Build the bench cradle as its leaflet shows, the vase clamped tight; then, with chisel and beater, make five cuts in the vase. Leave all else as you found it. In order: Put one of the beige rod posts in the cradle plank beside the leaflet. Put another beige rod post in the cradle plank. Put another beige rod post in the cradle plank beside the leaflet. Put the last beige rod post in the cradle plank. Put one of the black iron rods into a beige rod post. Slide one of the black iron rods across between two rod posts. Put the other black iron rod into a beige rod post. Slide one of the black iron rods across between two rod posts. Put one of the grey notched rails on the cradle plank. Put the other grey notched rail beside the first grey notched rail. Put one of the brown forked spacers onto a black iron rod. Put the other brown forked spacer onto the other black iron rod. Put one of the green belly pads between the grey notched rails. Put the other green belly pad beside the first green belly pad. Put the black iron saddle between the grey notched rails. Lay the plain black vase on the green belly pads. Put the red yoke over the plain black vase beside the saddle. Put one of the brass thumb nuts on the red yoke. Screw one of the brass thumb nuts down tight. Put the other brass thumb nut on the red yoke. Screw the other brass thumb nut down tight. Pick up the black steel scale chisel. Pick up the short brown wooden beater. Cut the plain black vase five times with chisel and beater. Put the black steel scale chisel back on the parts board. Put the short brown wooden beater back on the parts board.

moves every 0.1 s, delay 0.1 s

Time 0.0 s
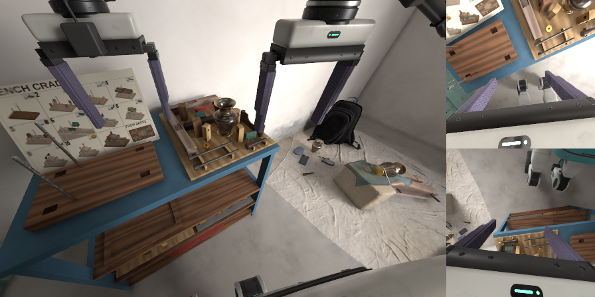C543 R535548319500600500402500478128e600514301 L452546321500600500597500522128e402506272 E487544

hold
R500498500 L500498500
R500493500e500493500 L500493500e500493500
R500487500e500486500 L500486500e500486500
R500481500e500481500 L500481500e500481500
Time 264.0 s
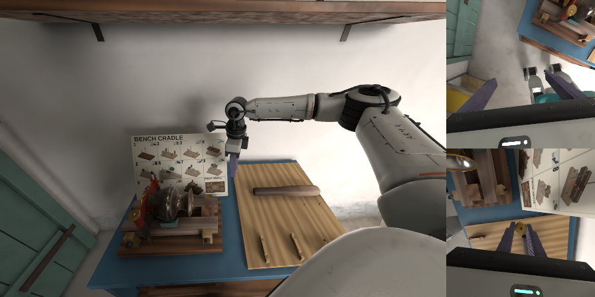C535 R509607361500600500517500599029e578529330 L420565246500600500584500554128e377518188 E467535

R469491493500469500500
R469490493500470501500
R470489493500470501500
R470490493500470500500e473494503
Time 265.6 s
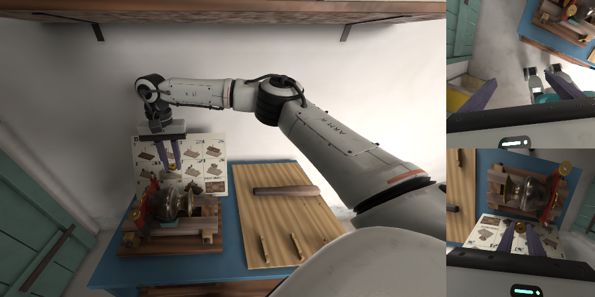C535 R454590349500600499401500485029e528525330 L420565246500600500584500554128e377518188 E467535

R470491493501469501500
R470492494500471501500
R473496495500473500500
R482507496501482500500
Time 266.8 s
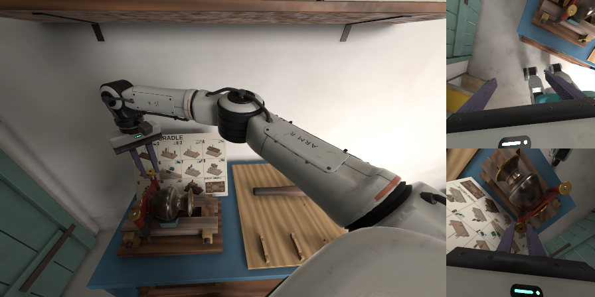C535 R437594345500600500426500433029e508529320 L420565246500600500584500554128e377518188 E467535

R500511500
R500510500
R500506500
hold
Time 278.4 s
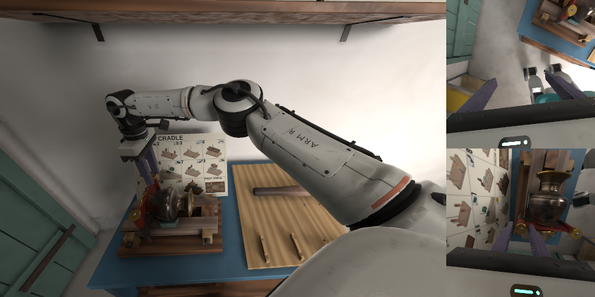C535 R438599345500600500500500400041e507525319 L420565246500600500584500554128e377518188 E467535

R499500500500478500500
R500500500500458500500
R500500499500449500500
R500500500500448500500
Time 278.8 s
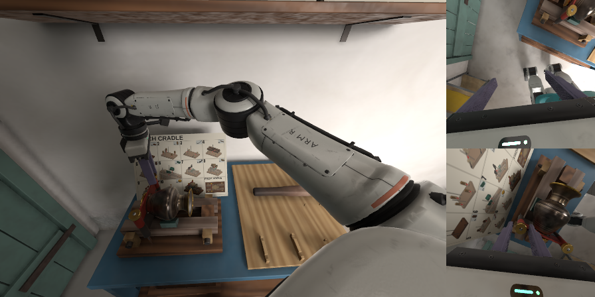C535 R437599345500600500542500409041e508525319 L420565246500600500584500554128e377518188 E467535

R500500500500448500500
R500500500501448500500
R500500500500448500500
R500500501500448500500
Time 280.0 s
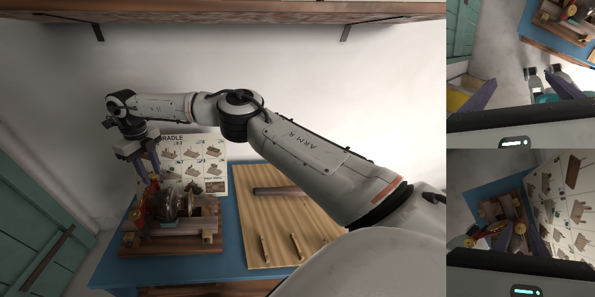C535 R437599345500600500530500595041e508529320 L420565246500600500584500554128e377518188 E467535

R500500500500448500500
R500500500500448500500
R500500500500448500500
R500500500500448500500
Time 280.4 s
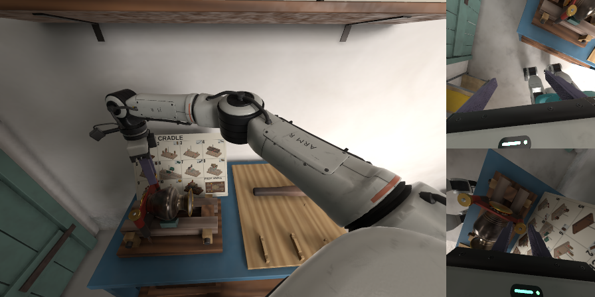C535 R437598345500600500453500588041e508530321 L420565246500600500584500554128e377518188 E467535

R500500500500449500500
R500500500500449500500
R500500500500448500500
R500500500500448500500
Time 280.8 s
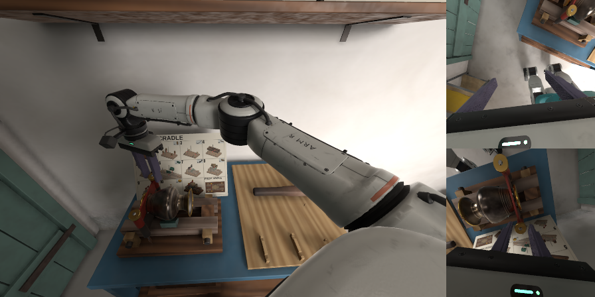C535 R437598345500600500404500528041e508531321 L420565246500600500584500554128e377518188 E467535

R500500500500448500500
R500500500500448500500
R500500500501448500500
R500500500501452500500
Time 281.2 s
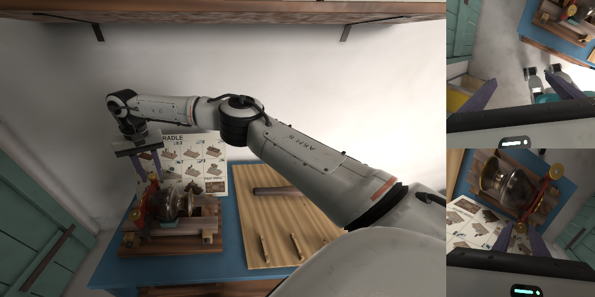C535 R437598345500600499413499450041e509532321 L420565246500600500584500554128e377518188 E467535

R500500500500470500500
hold
hold
R500500500500500499460
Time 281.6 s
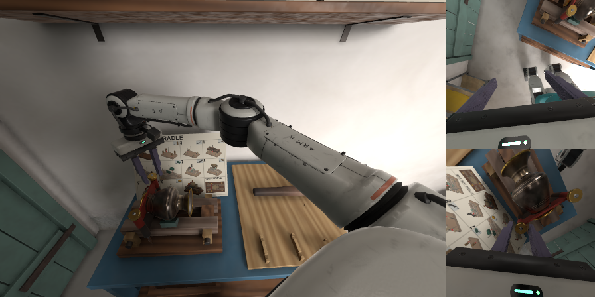C535 R437599345499600500437499422041e509532321 L420565246500600500584500554128e377518188 E467535

hold
hold
hold
hold
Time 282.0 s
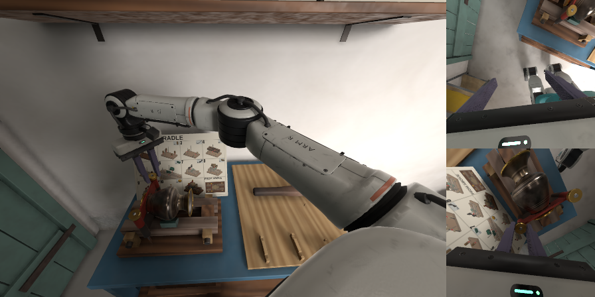C535 R437598345500600499437500422029e508532321 L420565246500600500584500554128e377518188 E467535

hold
R500500500500504500500
R500500500500523500500
R500500500500542500500
R500500500500550500500e502496500
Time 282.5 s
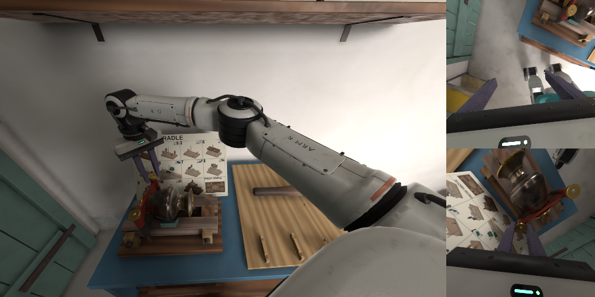C535 R437599345500600499426500433029e508532321 L420565246500600500584500554128e377518188 E467535

R500500500500552500500
R500500500500552500500
R500500500500552500500
R500500500500552500500
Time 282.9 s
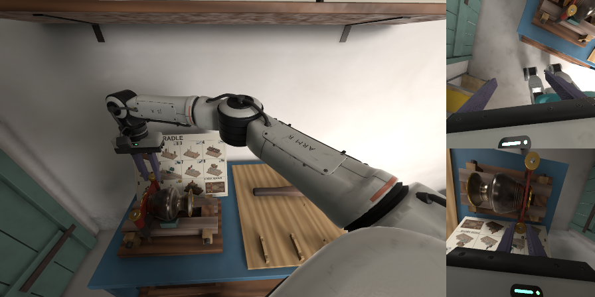C535 R437599345500600499400500495029e508531321 L420566246500600500584500554128e377518188 E467535

R500500500500552500500
R500500500500552500500
R500500500500552500500
R499500500500552500500
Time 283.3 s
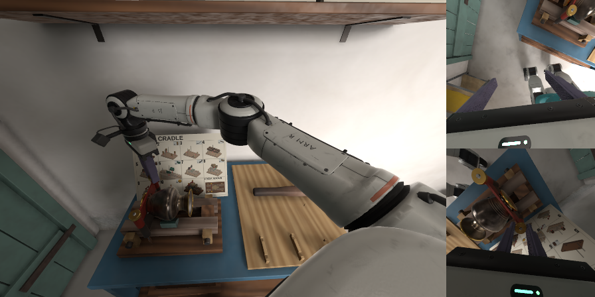C535 R438599345500600499434500575029e509531321 L420566246500600500584500554128e377518188 E467535

R499500500500552500500e499495498
R499500500500552500500
R499500501500552500500
R499500501500552500500
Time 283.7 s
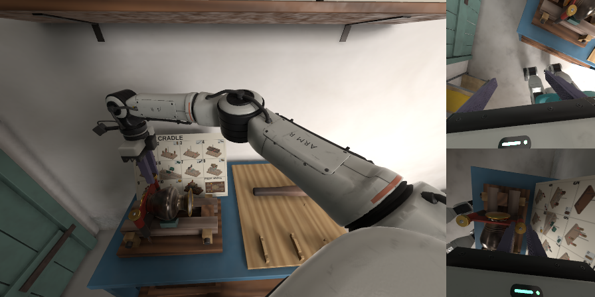C535 R437599345500600500508500600029e508529321 L420565246500600500584500554128e377518188 E467535

R499501501500552500500
R499501501500552501500
R500501501501552501500
R500501501500552500500
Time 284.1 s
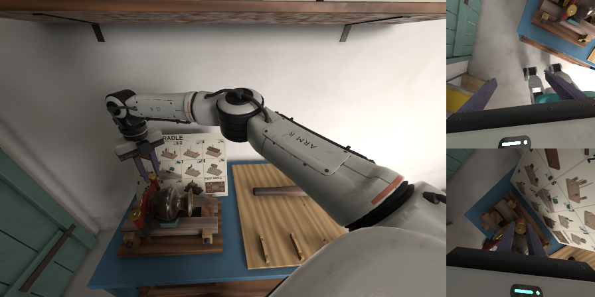C535 R437599345500600500577500564029e508528320 L420565246500600500584500554128e377518188 E467535

R500501501500552500500
R500501501500552500500
R500501501500552500500
R500501501500552500500
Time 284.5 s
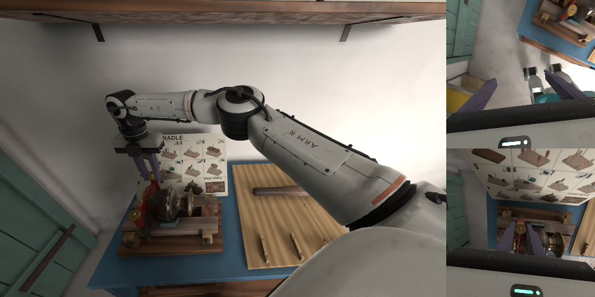C535 R437599345500600500599500489029e508527320 L420565246500600500584500554128e377518188 E467535

R500501501500552500500
R500501501500552500500e498494497
R501501501500552500500
R501501501500552500500
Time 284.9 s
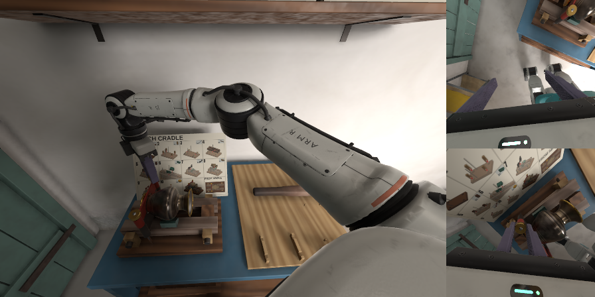C535 R437599345500600500562500421029e508525319 L420565246500600500584500554128e377518188 E467535

R501501501500549500500
R501501501500530500500
R501501501500510500500
hold
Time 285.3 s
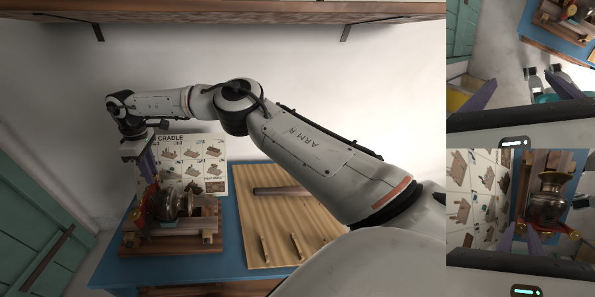C535 R437599345500600500501500400029e507524319 L420565246500600500584500554128e377518188 E467535

hold
R501501501500500499514
R501501501500500499512
hold
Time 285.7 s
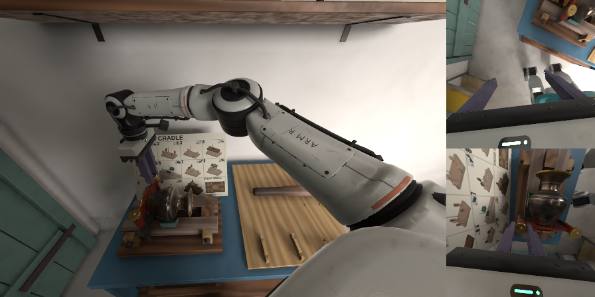C535 R437599345500600500499500400029e507524319 L420565246500600500584500554128e377518188 E467535

hold
R500500499
hold
R500499499500496501500
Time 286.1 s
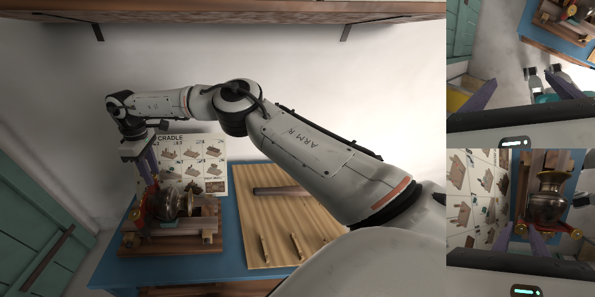C535 R438599345500600500499500400041e507524318 L420565246500600500584500554128e377518188 E467535

R500500500500477500500
R500500501500458500500
R499500499500450500500
R500500500500448500500
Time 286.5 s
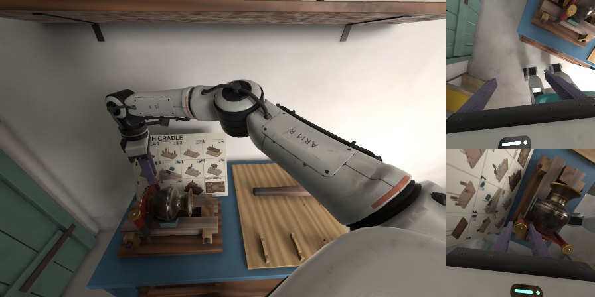C535 R438599346500600500542500409041e508525319 L420565246500600500584500554128e377518188 E467535

R500501500500448500500
R500500500500448500500
R500500500501448500500
R500500500501448500500
